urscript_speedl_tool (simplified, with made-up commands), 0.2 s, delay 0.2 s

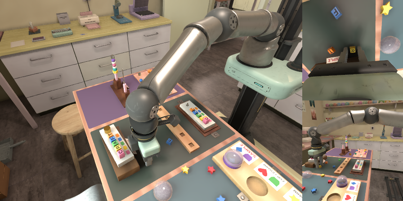R -25 479 283, 0 100 0, 38 0 -93, 30. Camera 495, -1 65 76, 100 2 0

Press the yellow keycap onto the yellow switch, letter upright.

speedl(in_tool([-0.004, -0.002, 0.003, -0.04, -0.01, 0.04]), a=5)
rq_move(255)
